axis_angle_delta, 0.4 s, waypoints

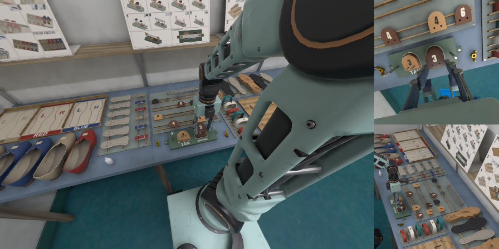R 338 -48 76, 0 0 -100, 1 -100 0, 54. Base. Camera -5 116 552, 62 -16 -77, -25 -97 0

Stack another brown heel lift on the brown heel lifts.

position: 0.0 0.0 -0.7; gripper: 4.3
